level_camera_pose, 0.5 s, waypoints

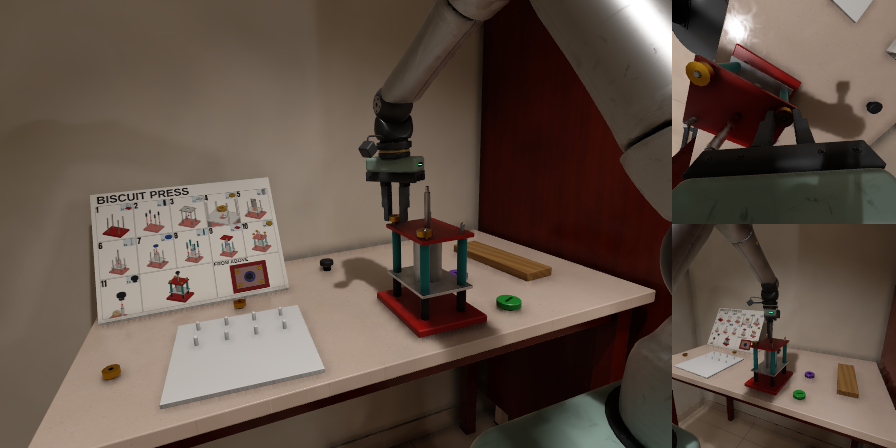R 114 188 793, 0 100 0, -80 0 60, 25. Base. Camera 387, -1 24 97, 100 6 0
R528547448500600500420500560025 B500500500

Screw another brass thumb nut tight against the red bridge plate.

R529547448500600500517500598016
